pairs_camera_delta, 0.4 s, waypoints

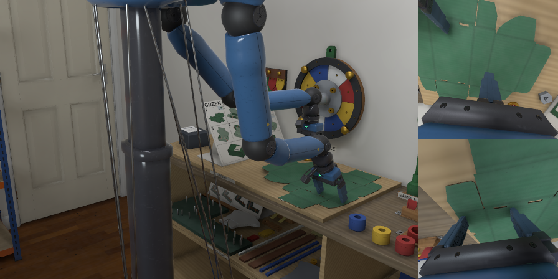R 447 198 1596, 33 80 50, -60 -22 76, 94. L 401 49 1760, 1 96 29, -61 -22 76, 0. Base. Camera 685, 0 -96 -29

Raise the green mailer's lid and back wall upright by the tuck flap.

R: position x=+0 y=+13 z=+3 rotation rx=-0.4 ry=-0.5 rz=+0.2 grip=+1 | L: position x=-7 y=+4 z=+15 rotation rx=-0.7 ry=+0.0 rz=+0.1 grip=+40 | base forward=+0 left=+0 turn_left=+0.0
